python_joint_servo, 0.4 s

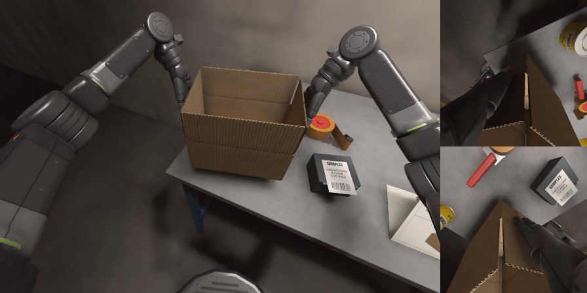R joints 72 29 -45 70 93 -103 137, 553 -112 233, 0 93 -36, -26 -35 -90, 30, tips 56 104 74, 27 144 96, 5 155 100, -17 146 97, -39 123 85. L joints 83 21 -62 53 102 -101 123, 571 73 234, -18 -92 -36, 20 -39 90, 28, tips 56 -104 74, 27 -142 98, 5 -152 103, -18 -144 99, -40 -123 85. Torso joints 273. Base. Head 5 47. Camera 101 6 598, 64 6 -77, 9 -100 -1
right.servo_j([1.252, 0.505, -0.793, 1.226, 1.618, -1.800, 2.398])
right.gripper.move(0.030)
right.move_thumb(0.056, 0.104, 0.074)
right.move_index(0.027, 0.144, 0.096)
right.move_middle(0.005, 0.155, 0.100)
right.move_ring(-0.017, 0.146, 0.097)
right.move_little(-0.039, 0.123, 0.085)
left.servo_j([1.447, 0.375, -1.080, 0.919, 1.780, -1.771, 2.141])
left.gripper.move(0.028)
left.move_thumb(0.056, -0.104, 0.074)
left.move_index(0.027, -0.142, 0.098)
left.move_middle(0.005, -0.152, 0.103)
left.move_ring(-0.018, -0.144, 0.099)
left.move_little(-0.040, -0.123, 0.085)
torso.move(0.273)
base.move(0.000, 0.000, 0.000)
head.move(0.089, 0.820)

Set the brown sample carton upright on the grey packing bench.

right.servo_j([1.133, 0.500, -0.801, 1.194, 1.584, -1.699, 2.308])
right.gripper.move(0.015)
right.move_index(0.026, 0.140, 0.101)
right.move_middle(0.005, 0.146, 0.109)
right.move_ring(-0.017, 0.142, 0.101)
left.servo_j([1.333, 0.363, -1.081, 0.892, 1.744, -1.679, 2.063])
left.gripper.move(0.013)
left.move_thumb(0.055, -0.104, 0.074)
left.move_index(0.026, -0.140, 0.101)
left.move_middle(0.005, -0.145, 0.110)
left.move_ring(-0.018, -0.144, 0.098)
left.move_little(-0.040, -0.122, 0.085)
